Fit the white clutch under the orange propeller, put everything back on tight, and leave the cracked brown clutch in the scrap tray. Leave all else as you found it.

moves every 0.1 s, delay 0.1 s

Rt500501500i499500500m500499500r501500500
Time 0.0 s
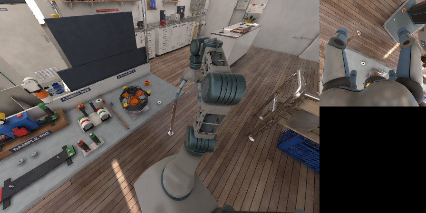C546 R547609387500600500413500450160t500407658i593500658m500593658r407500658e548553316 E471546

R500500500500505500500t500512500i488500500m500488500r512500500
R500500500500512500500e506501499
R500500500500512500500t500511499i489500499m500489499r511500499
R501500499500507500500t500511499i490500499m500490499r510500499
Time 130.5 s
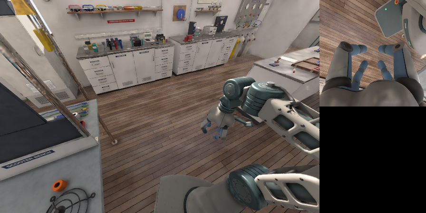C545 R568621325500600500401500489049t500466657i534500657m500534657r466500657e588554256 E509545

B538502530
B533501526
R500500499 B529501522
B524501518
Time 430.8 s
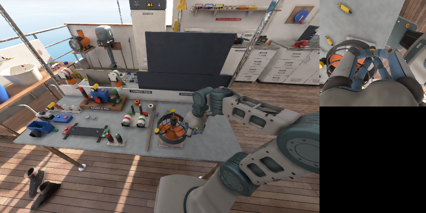C545 R547640336500600500453500412013t500484658i517500658m500516658r484500657e581553276 E509545

R500500500500464500500
hold
R500500500500498500500
hold
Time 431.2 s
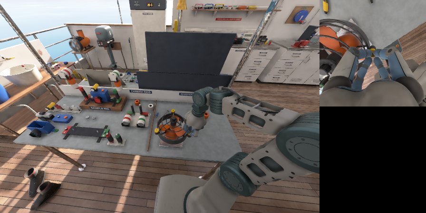C545 R547640336500600500506500400013t500484658i517500658m500516658r484500657e580553276 E509545

hold
R500506500
R500510500501504500500
R500508500501525500500
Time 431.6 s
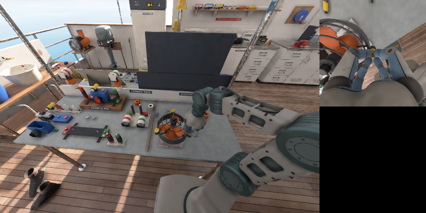C545 R547640336500600500506500400013t500484658i517500658m500516658r484500657e580553276 E509545

R500505500500548500500t500499500
R501505500499559500500
R501505500499561500500
R500505500499562500500t500498501m500499500
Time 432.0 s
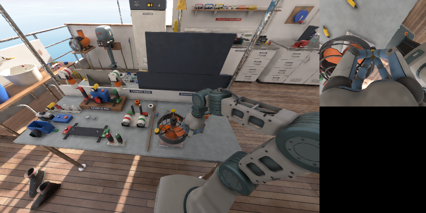C545 R547641336500600501452501412012t500485657i516500657m500516658r484500657e580553276 E509545

R500505500499562501500
R500505499500562501500r499500500
R500505499500562500500e502500502
R500505499499562500500i500500501
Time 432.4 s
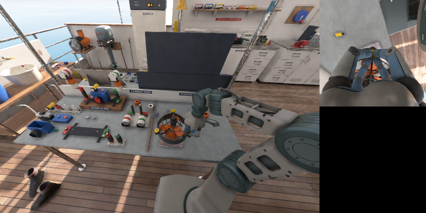C545 R547641336500600501401500483012t500485657i516500657m500516658r484500658e580553276 E509545

R501505499499561501500t500497502
R500505499499561501500i501500501
R500505499500562500500m500500499
R500505499500562500500r501500500
